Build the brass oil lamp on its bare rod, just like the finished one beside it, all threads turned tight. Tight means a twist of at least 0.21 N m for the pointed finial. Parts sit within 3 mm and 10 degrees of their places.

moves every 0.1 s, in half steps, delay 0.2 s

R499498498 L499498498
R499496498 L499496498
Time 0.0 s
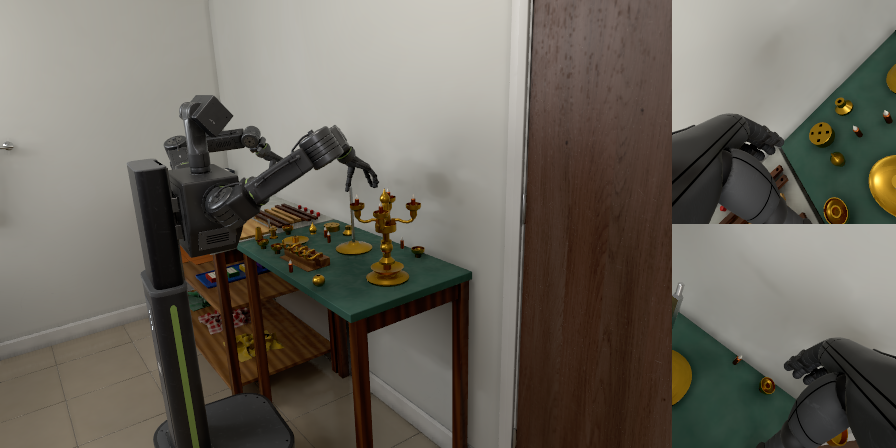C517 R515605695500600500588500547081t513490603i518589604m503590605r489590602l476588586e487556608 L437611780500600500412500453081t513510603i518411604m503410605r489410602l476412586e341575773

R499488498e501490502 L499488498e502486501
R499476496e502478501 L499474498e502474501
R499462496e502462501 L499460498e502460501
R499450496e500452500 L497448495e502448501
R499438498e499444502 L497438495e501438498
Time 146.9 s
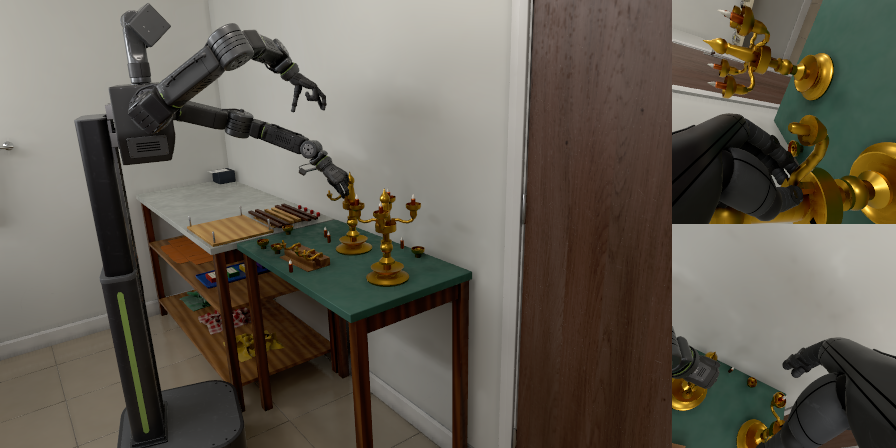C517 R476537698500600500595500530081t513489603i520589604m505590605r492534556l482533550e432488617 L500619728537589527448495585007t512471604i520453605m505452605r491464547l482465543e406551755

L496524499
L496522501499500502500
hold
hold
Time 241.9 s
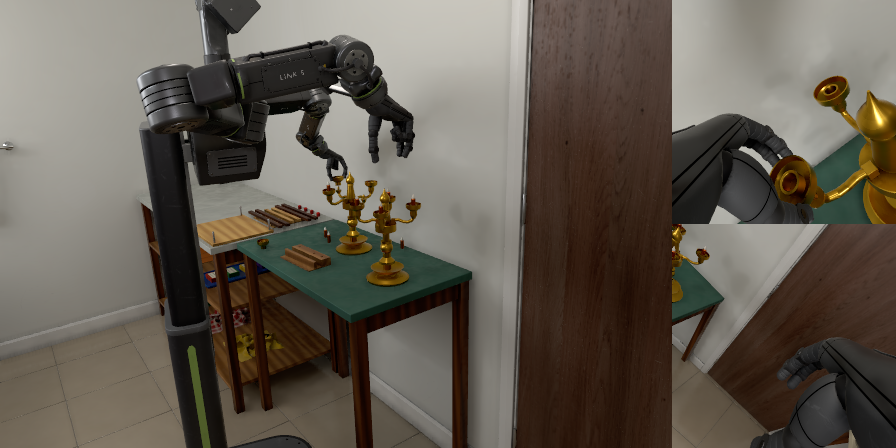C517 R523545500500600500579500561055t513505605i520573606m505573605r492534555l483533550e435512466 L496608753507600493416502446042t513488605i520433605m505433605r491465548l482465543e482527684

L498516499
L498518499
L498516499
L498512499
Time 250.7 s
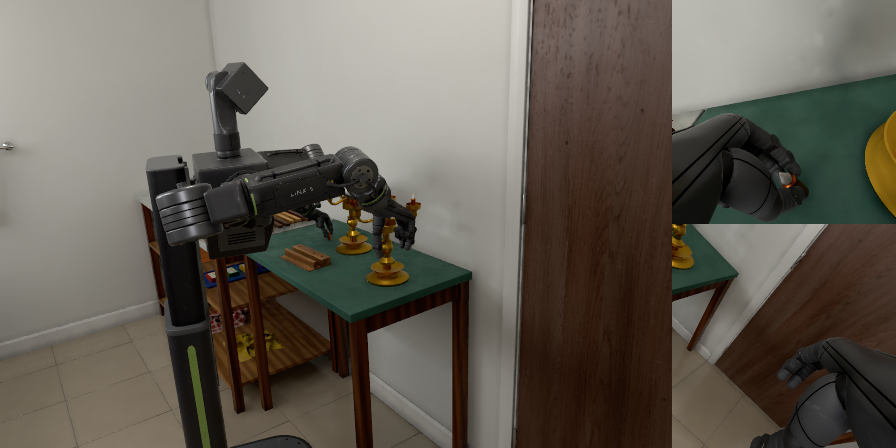C517 R523592500500600500579500561055t513505605i520573606m505573605r492534555l483533550e435559466 L483664758530594484454500411008t513473604i520453605m505452606r492466551l482467546e476579691

L498390524498510501500t501493498i499503499r500499499l500499499e490430508
L496376530496514501500
L496370528496516501500r500499499
L498366524496518501500t501492498m499504498l500500499
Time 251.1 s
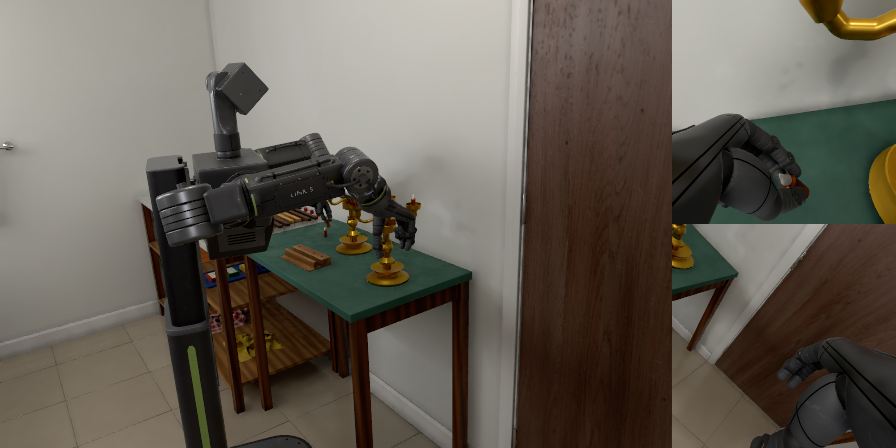C517 R523592500500600500579500561055t513505605i520573606m505573605r492534555l483533550e435559466 L483649760530594483451499413008t513473605i520454605m506452605r492465549l482466545e477569690

L501364519496518501500m499505498r500499499e478432504
L508364510494518500500r499499499e468416504
L512364503494518500500i499504499l500500499e460406502
L522368489492518500500t500492497m500504498r500500499e454398494
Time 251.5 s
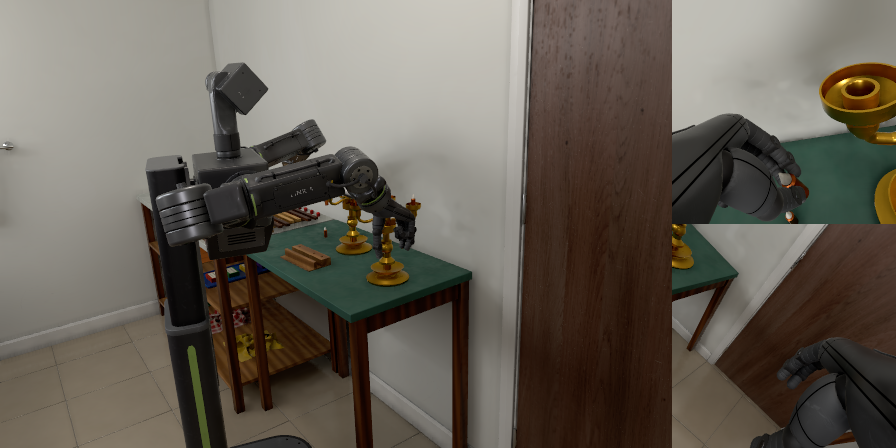C517 R523592500500600500579500561055t513505605i520573606m505573605r492534555l483533550e435559466 L483627764527594478443497418007t514473604i520454605m505453605r492464548l482465544e474558691

L534374476492518500500e464408482
L551390458494516500500e485424465
L570412442494510500500e500436448
L589444431496502501500e522454434
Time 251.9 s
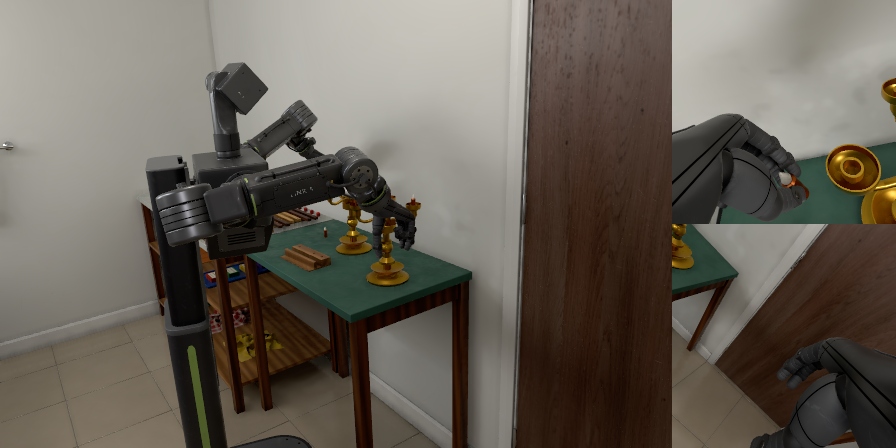C517 R523592500500600500579500561055t513505605i520573606m505573605r492534555l483533550e435559466 L487606763524593471435493424007t514473604i520454606m505453605r492464547l481465543e467542690

L602470428499492502500e539474424
L613496435503484503500
L618516447507476504500
L620528462509470506500
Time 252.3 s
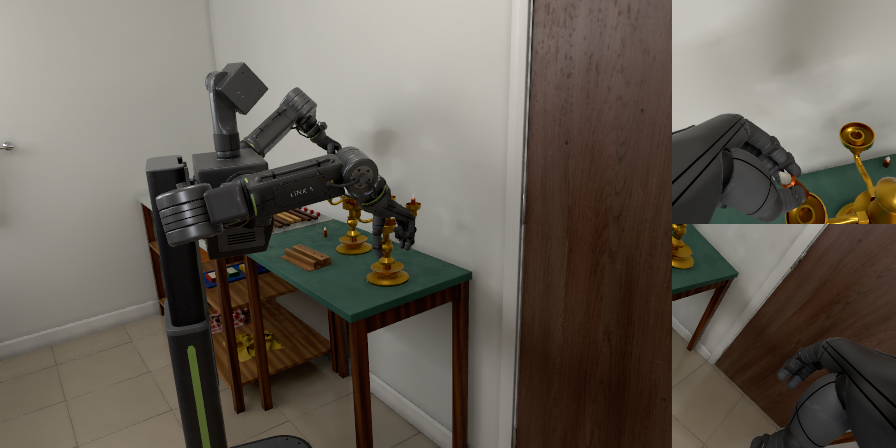C517 R523592500500600500579500561055t513505605i520573606m505573605r492534555l483533550e435559466 L500594753523592469433491426007t514473604i520454606m505453605r492464547l481465543e470534680

L612534477511466507500e556546441
L587540486509472505500e537536464
L555544494508480502500e521528483
L525534499
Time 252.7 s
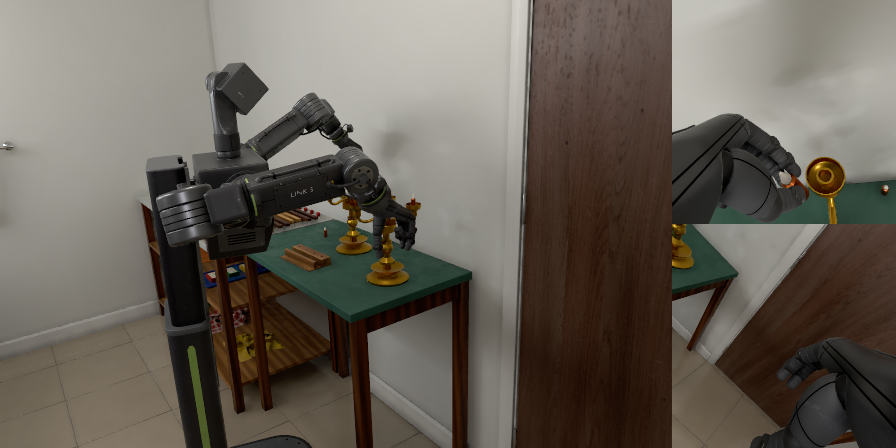C517 R523592500500600500579500561055t513505605i520573606m505573605r492534555l483533550e435559466 L520598746523594476446492416007t514473604i520454606m505453605r492464547l481465543e480539668

hold
hold
hold
Lt499492498
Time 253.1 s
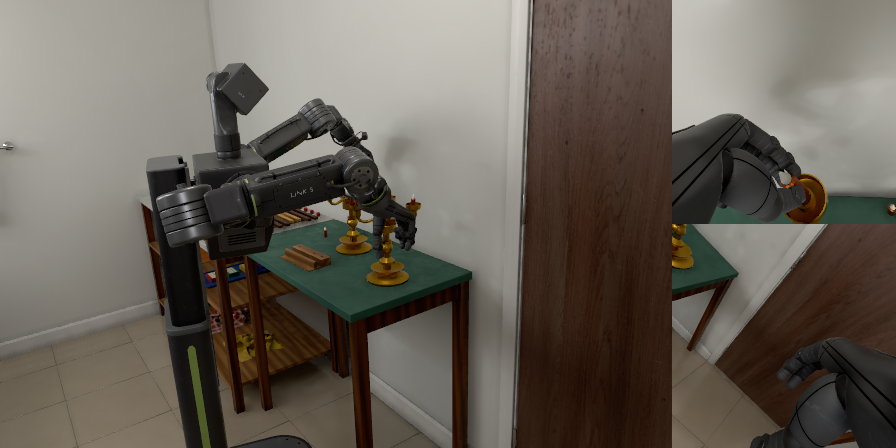C517 R523592500500600500579500561055t513505605i520573606m505573605r492534555l483533550e435559466 L528603746524595481453494412007t514473604i520454606m505453605r492464547l481465543e483542666

hold
L498500499503498503500
L499502498512496508500e504494485
L501502496520496510500e504490476
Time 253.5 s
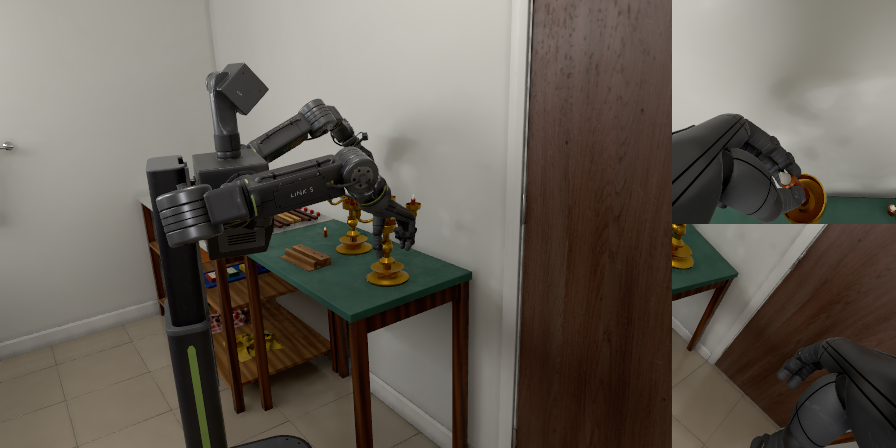C517 R523592500500600500579500561055t513505605i520573606m505573605r492534555l483533550e435559466 L528604746524595482453495412007t513473604i520454605m505453605r492464547l481465543e483542666

L501502496525496513500e504488472
L499504496522496510500
L499504498e499492487
L498508499505498504500e496492501
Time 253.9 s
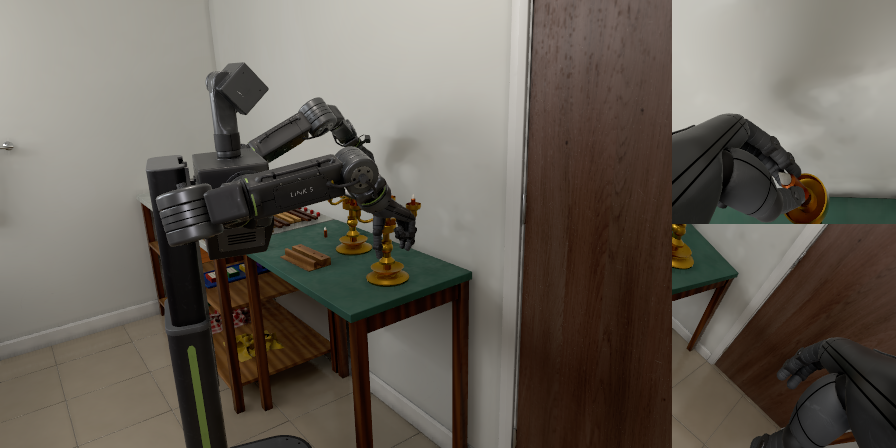C517 R523592500500600500579500561055t513505605i520573606m505573605r492534555l483533550e435559466 L528604745520598491455500411007t513473604i520454605m505453605r492464547l481465543e484541662

L498512501e492490508
L496514501e493494511
L496514501e493494511
L496514501e493494511
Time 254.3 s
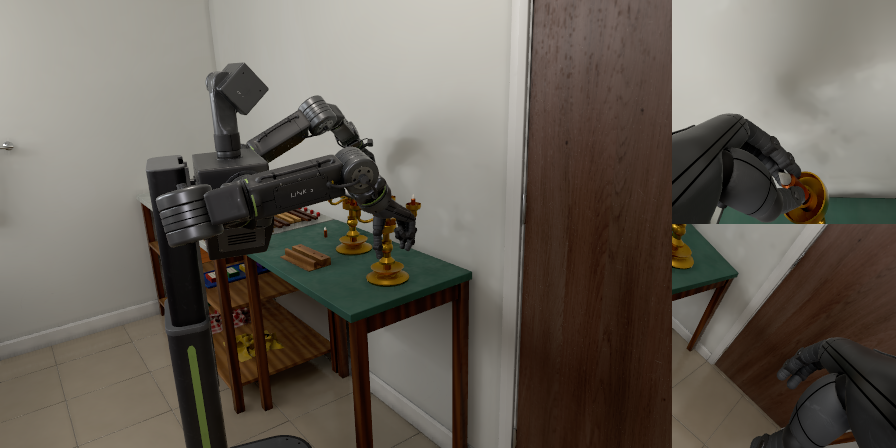C517 R523592500500600500579500561055t513505605i520573606m505573605r492534555l483533550e435559466 L528606745516599497456504410007t513473604i520454605m505453605r492464547l481465543e483540661

L496512499e492492512
L496510499
hold
hold
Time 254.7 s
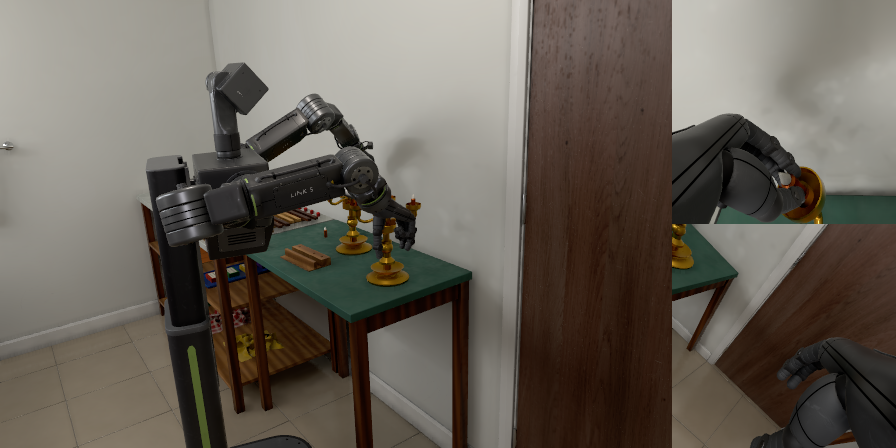C517 R523592500500600500579500561055t513505605i520573606m505573605r492534555l483533550e435559466 L528608745516599497457504410007t513473604i520454605m505453605r492464547l481465543e482538663

hold
hold
L496500501t500496499i500502499m500502499
L496498501t500501500i500501500m500501500e494492507
L496494501i500499500m500499500
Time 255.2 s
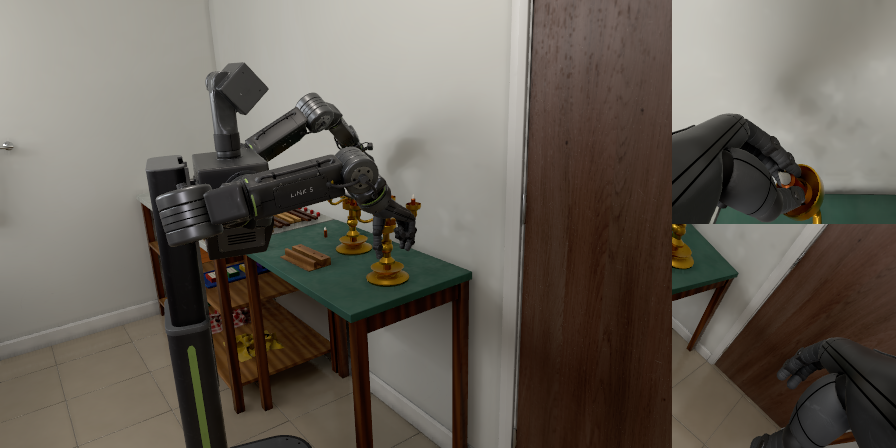C517 R523592500500600500579500561055t513505605i520573606m505573605r492534555l483533550e435559466 L528609745516599497457504410007t513473604i520454605m505453605r492464547l481465543e482538664

L495486503t500502500i500498500m500498500
L491466502t500502500i500497500m500497500e488482497
L485444502t500502500i500497500m500497500e491480487
L468428504500494500500t500508500i500489500m500490500r500500501l500500502e488470476
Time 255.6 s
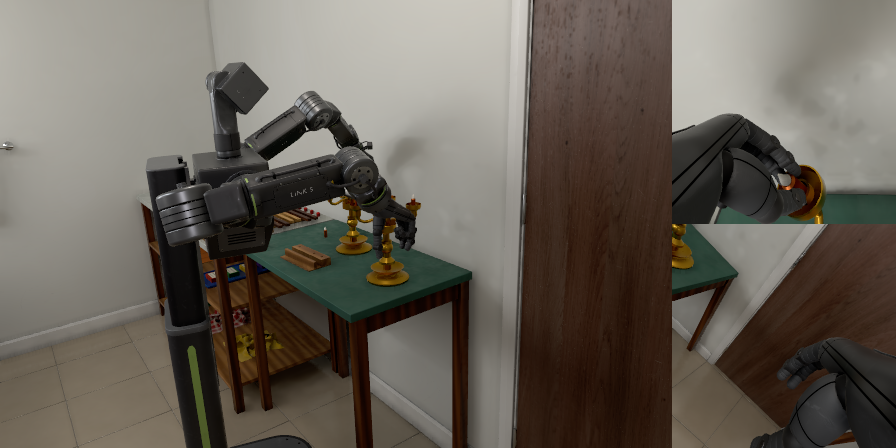C517 R523592500500600500579500561055t513505605i520573606m505573605r492534555l483533550e435559466 L527607745516599497457504410011t513475604i520452606m505451605r492464547l481465543e481536664

L447420504500488500500t500513500i500484500m500486500r500503503l500501503
L418426505498480499500t500517500i500481500m500482500r500502505l501502505
L395440506497474497500t500518500i500481500m500482500r500501503
L376468508497470497500t500517500i500484500m500484500r500500502l500500503e466454480
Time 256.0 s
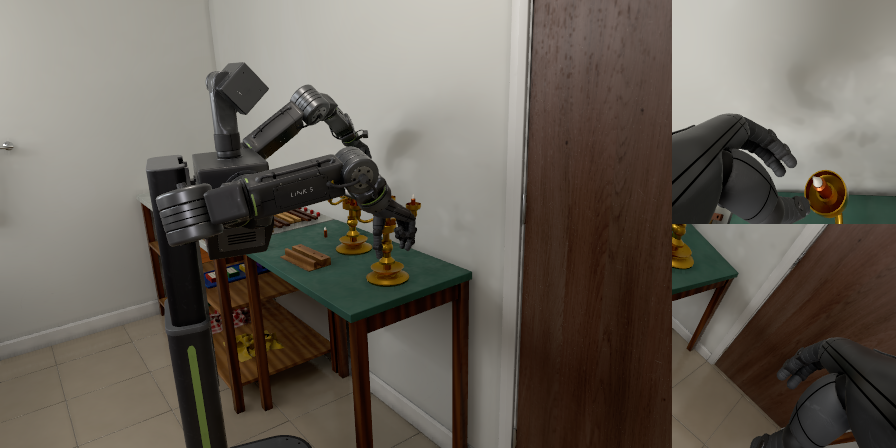C517 R523592500500600500579500561055t513505605i520573606m505573605r492534555l483533550e435559466 L522596745517599497460504408033t513484604i520439606m505439606r492466549l481466545e479532661

L367494507495470496500t500510500r500500502l500500501e460454493
L365522507494474498500t500503500l500500502e456458511
L367540507494476498500r500500502e449460526
L371556508495478496500r500500502e438460545
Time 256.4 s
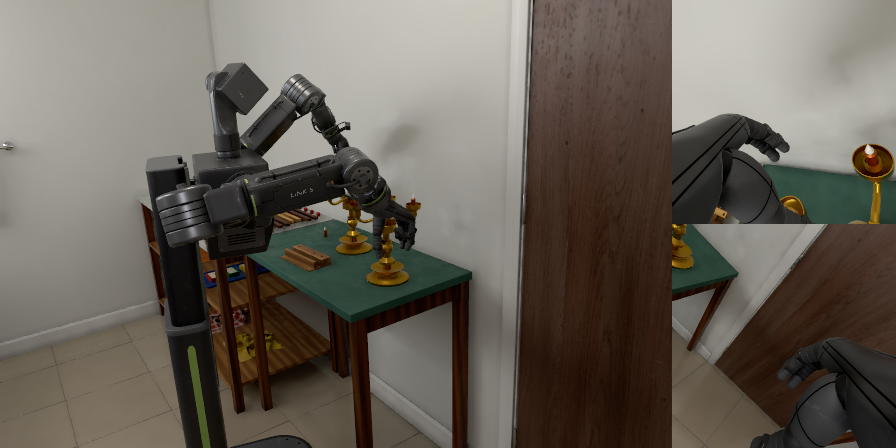C517 R523592500500600500579500561055t513505605i520573606m505573605r492534555l483533550e435559466 L503591746519598498476503403069t513503605i520421606m505421606r492466553l482467548e473523657

L376564508495478496500e419458561
L378572506495480496500e407464576
L381580503495482496500r500500501e437488570
L384584501495484496500e492522554
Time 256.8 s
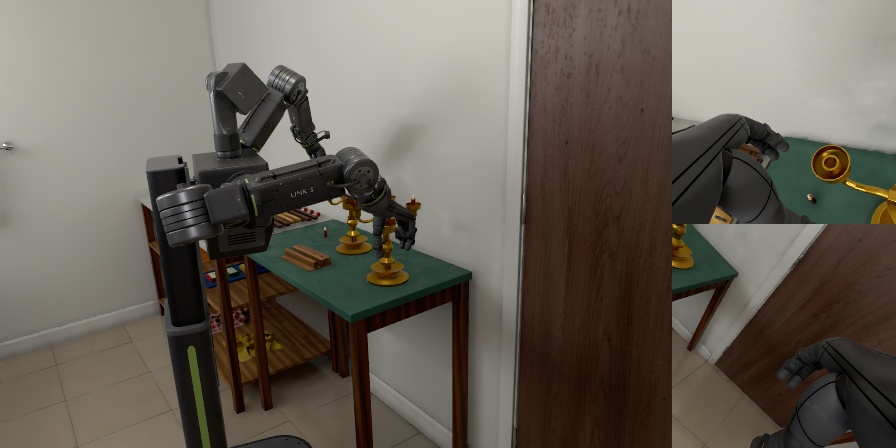C517 R523592500500600500579500561055t513505605i520573606m505573605r492534555l483533550e435559466 L482599748522598498488501401068t513501605i520420606m505420606r492466555l482467550e462516664

L389586503497484497500e533548546
L393584506501484496500e544564551
L392584508501484496500
L390584509502484494500
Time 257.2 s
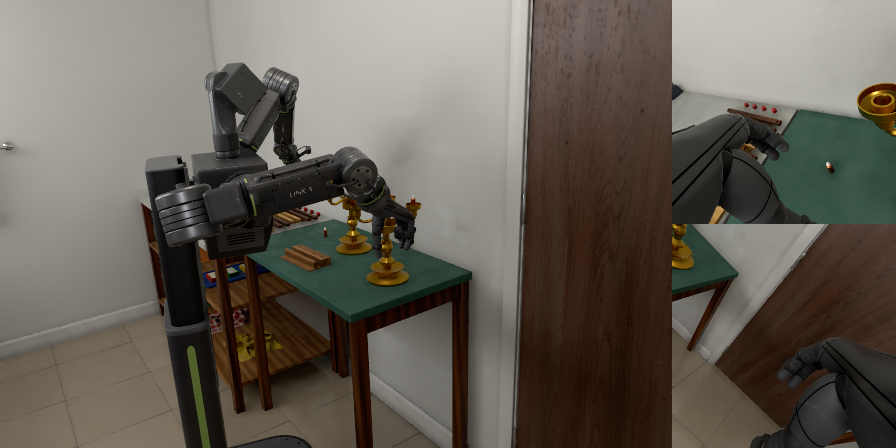C517 R523592500500600500579500561055t513505605i520573606m505573605r492534555l483533550e435559466 L463613748525597497497498400068t513501605i520420606m505420606r492466556l482467550e457517674

L390586507502484494500
L391588505502484494500
L395590505502486494500e479584585
L395592505502486494500e466584586
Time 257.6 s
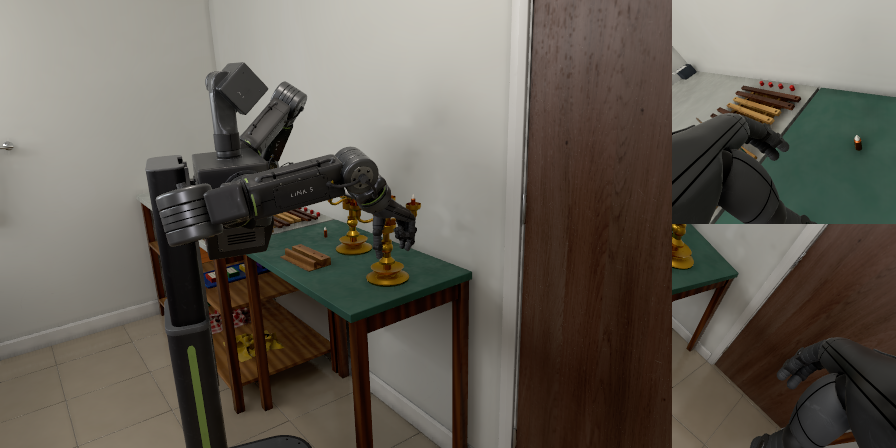C517 R523592500500600500579500561055t513505605i520573606m505573605r492534555l483533550e435559466 L446628749528596500506498400068t513501605i520420606m505420606r492466556l482467550e461529685

L395592505502486494500e452586584
L395590505504484495500e437582580
L399586504504486495500e424574573
L412574503503488497500e426564559
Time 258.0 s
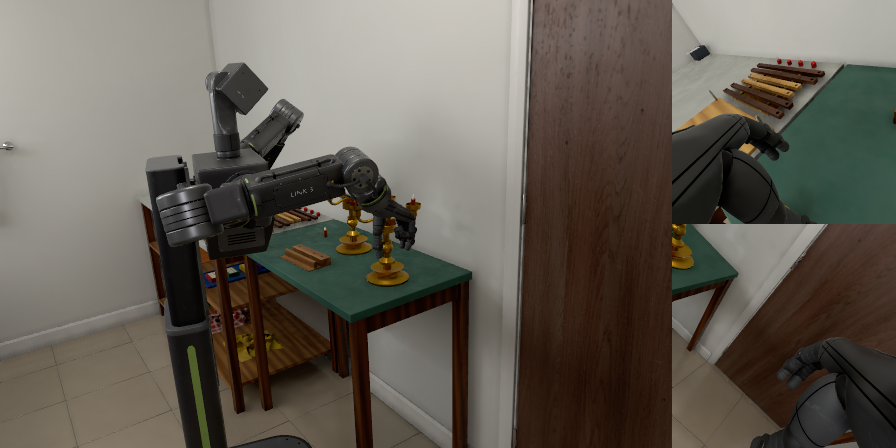C517 R523592500500600500579500561055t513505605i520573606m505573605r492534555l483533550e435559466 L429643750531595503514499401068t513501605i520420606m505420606r492466556l482467550e457543700

L431560502503490497500e438552543
L456536501
L480518499
hold
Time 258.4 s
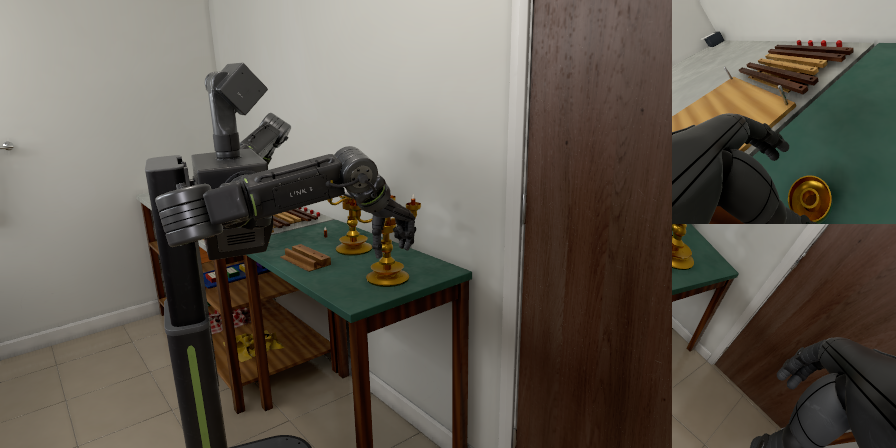C517 R523591500500600500579500561055t513505605i520573606m505573605r492534555l483533550e435559466 L415655751533594507521500402068t513501605i520420606m505420606r492466556l482467550e445554710

L498500499
hold
hold
hold
hold
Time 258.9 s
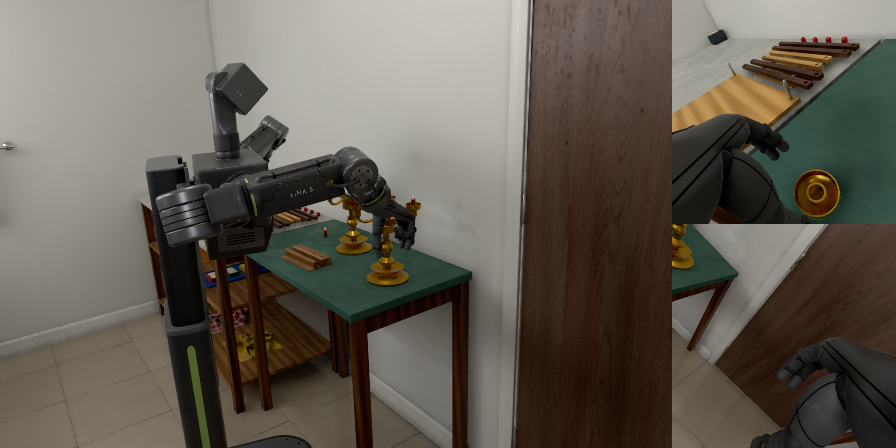C517 R523592500500600500579500561055t513505605i520573606m505573605r492534555l483533550e435559466 L414656751533594508522500402068t513501605i520420606m505420606r492466556l482467550e442557712

L501500498
L502500499
hold
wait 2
L504516501t500498500i500501500m500502500
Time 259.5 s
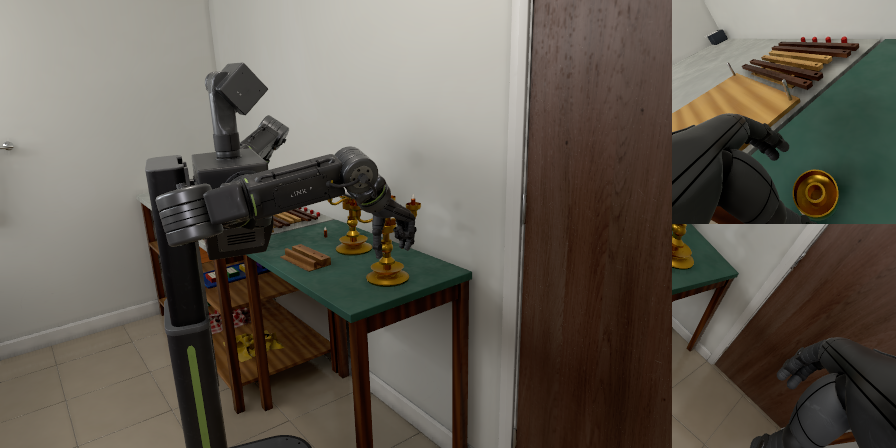C517 R523592500500600500579500561055t513505605i520573606m505573605r492534555l483533550e435559466 L414656751533594508522500402068t513501605i520420606m505420606r492466556l482467550e443557712

L510534501t500496500i500503500m500504500
L516546502t500496500m500504500
L515548504t500496500i500503500m500505500
L514542504t500496500i500503500m500505500
L510532503t500496500i500503500m500505500
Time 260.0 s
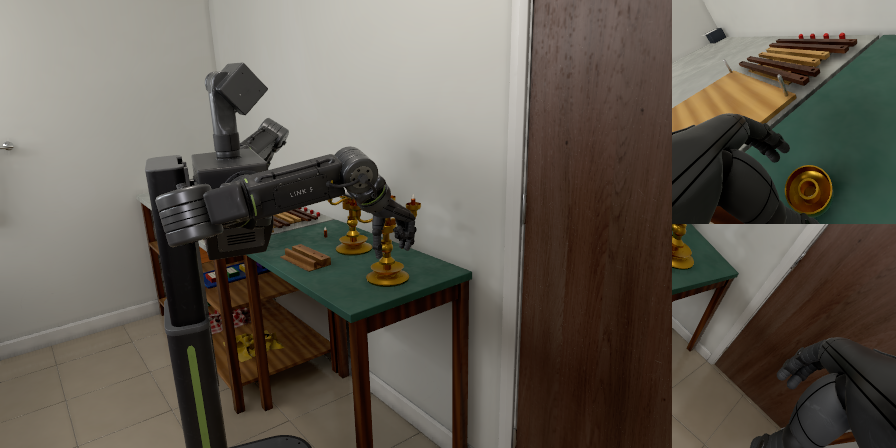C517 R523592500500600500579500561055t513505605i520573606m505573605r492534555l483533550e435559466 L416661751533594508522500402062t513498605i520423606m505424606r492466556l482467550e442560712

Lt500496500i500503500m500505500
Lt500496500i500503500m500505500
L501502498t500496500i500503500m500505500
Lt500496500i500503500m500505500
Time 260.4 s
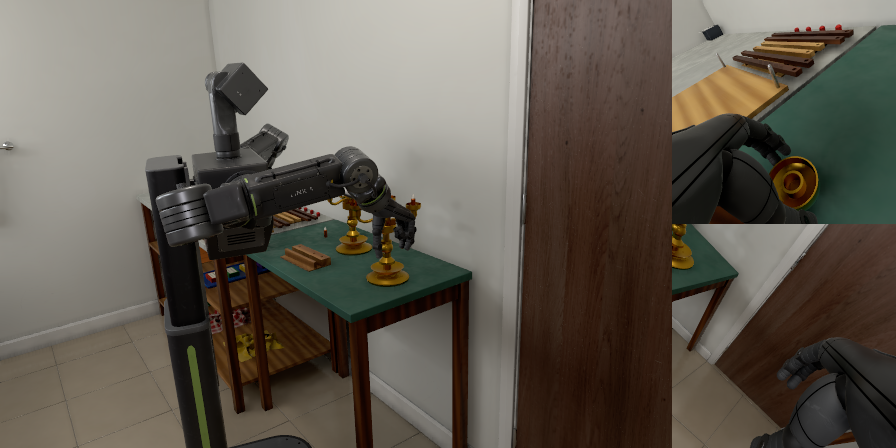C517 R523592500500600500579500561055t513505605i520573606m505573605r492534555l483533550e435559466 L418667752533594508522500402053t513494605i520426606m505430606r492466556l482467550e441564713

Lt500496500i500503500m500501500
Lt500501500i500504500
Li500504500
Li500504500
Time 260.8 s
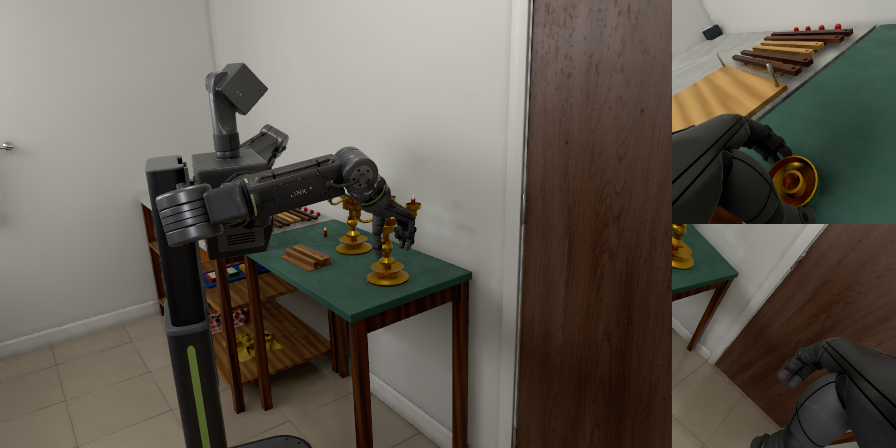C517 R523592500500600500579500561055t513505605i520573606m505573605r492534555l483533550e435559466 L418667751533594508522500402047t513491605i520430606m505433606r492466556l482467550e442564713

Li500505500
Li500506500
Lt500496500i500502499m500502499
Lt500489499i499503499m500505499r500500498l501500499
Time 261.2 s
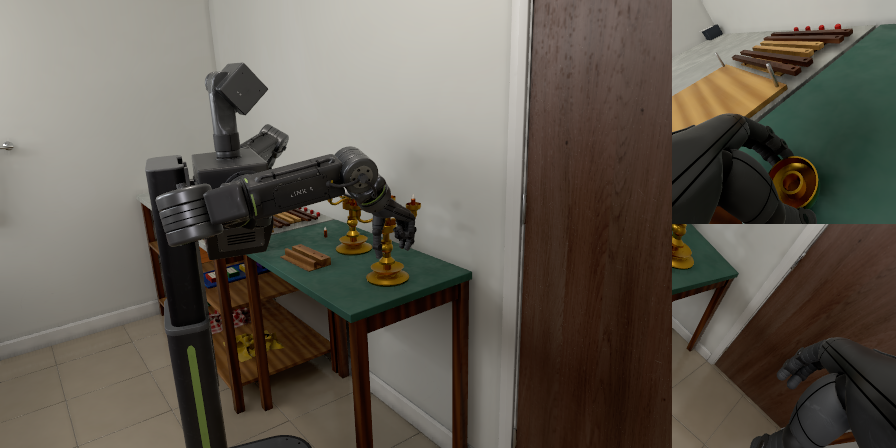C517 R523592500500600500579500561055t513505605i520573606m505573605r492534555l483533550e435559466 L418667751533594508522500402046t513493605i520435606m505433606r492466556l482467550e442564713

Lt501482498i499505499m500507498l501500498
Li499507499m500507498r500500497
Lt501484498i499509499m500509498l501500498
L498498499r500500498l500500498
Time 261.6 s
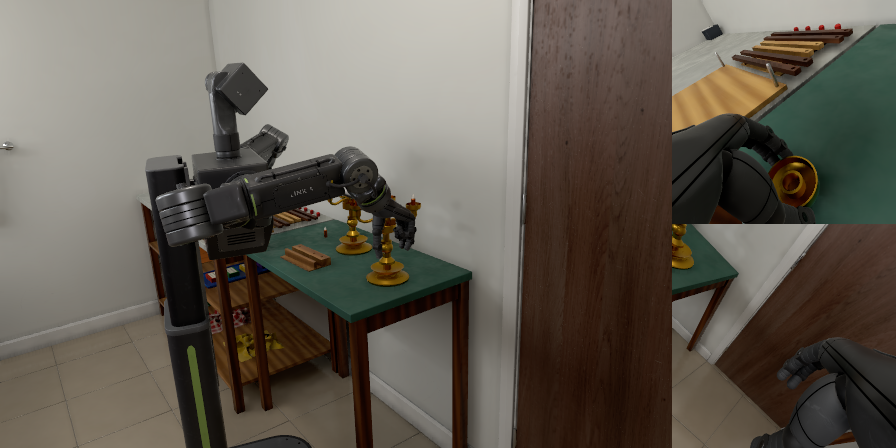C517 R523592500500600500579500561055t513505605i520573606m505573605r492534555l483533550e435559466 L418667751533594508522500402043t513490604i520434605m505435605r492466554l482467549e442564713

Lr500500498l500500498
Lt501484498r500500498l500500498
hold
L498496499r500500498l500499498
L498490499
L498472499e504474495
